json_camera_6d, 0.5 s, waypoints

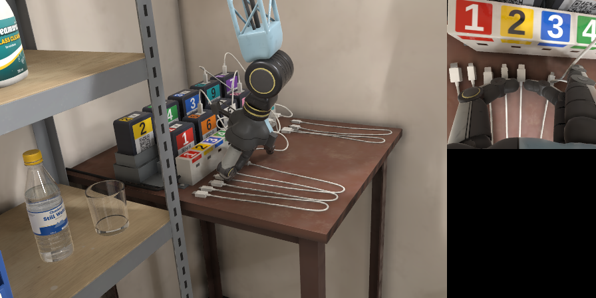R 25 53 1133, -25 75 62, 52 -44 73, 8, tips 0 -17 158, 30 103 174, 0 14 161, -30 127 155. Base. Camera 484, -9 -92 -37
{"arm": {"position": [0.025, 0.053, 1.133], "rotation": [-0.816, -0.505, 0.283, 0.523, -0.436, 0.733], "gripper": 0.008, "thumb": [0.000, -0.017, 0.158], "index": [0.030, 0.103, 0.174], "middle": [0.000, 0.014, 0.161], "ring": [-0.030, 0.127, 0.155]}, "base": [0.000, 0.000, 0.000]}

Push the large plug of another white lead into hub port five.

{"arm": {"position": [0.022, 0.035, 1.126], "rotation": [-0.837, -0.435, 0.333, 0.520, -0.440, 0.732], "gripper": 0.000, "thumb": [0.000, -0.002, 0.149], "index": [0.030, 0.108, 0.170], "middle": [0.000, -0.011, 0.145], "ring": [-0.030, 0.126, 0.155]}, "base": [0.000, 0.000, 0.000]}
